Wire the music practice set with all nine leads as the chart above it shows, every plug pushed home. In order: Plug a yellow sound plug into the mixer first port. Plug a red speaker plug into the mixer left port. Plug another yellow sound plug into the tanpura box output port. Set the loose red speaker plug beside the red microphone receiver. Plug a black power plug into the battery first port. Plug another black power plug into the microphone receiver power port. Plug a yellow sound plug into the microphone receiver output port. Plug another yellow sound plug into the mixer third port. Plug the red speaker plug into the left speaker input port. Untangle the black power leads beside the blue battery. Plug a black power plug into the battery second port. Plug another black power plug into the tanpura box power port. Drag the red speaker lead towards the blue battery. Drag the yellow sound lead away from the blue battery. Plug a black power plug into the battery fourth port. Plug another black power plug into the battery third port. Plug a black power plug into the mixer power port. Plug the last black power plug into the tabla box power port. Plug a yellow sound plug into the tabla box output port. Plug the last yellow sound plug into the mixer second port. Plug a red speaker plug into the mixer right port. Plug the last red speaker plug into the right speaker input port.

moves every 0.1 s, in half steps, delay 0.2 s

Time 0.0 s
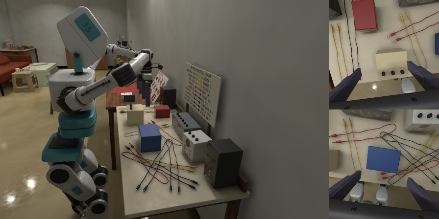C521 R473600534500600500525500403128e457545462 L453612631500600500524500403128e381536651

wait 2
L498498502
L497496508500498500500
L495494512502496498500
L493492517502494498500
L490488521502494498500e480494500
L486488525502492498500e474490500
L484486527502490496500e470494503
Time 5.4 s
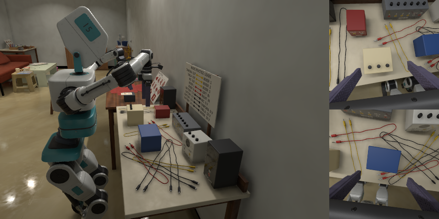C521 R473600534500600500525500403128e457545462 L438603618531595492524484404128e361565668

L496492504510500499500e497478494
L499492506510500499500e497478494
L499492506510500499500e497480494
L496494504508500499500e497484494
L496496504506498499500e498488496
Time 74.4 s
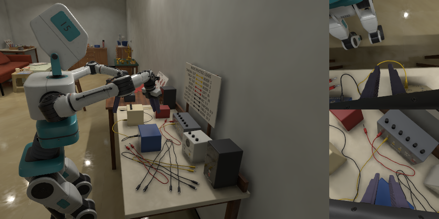C521 R489625561523594526575500433026e454559471 L412637587475597495481500598023e365569631

L491496513500526500500
hold
L498500500500502500500
hold
hold
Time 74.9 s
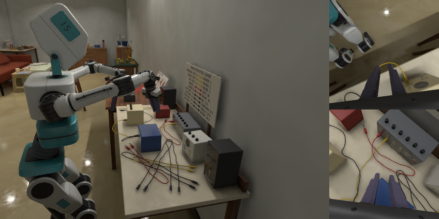C521 R489625561523594526575500433026e455559471 L409635590475597501504500600023e364569632

B500500502
B500500509
B500500520
R498500502 B500500531
B500500540
B500500548
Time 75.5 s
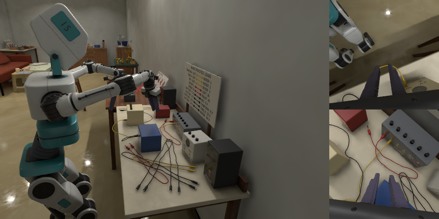C521 R487625567522594527577500437026e455559475 L405635593474597500500500600023e360569632

R500500502 L498500502 B500500556
B500500563
R498500502 B500500569
B500500573
B500500576
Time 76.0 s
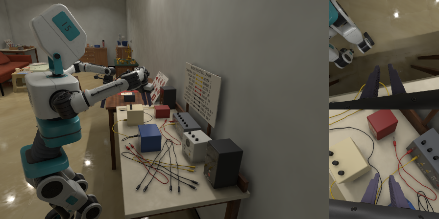C521 R470625596516594530589500454026e458559497 L385635603475597494479500598023e334569632

B500500578
B500500579
B500500578
B500500575
B500500571
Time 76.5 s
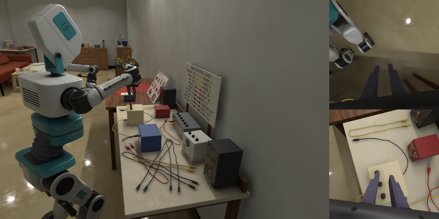C521 R437625628506594534598500482026e455559530 L353635610478597487451500587023e297569623

B500500566
B500500560
B500500553
B500500545
R502500500 L502500500 B500500535
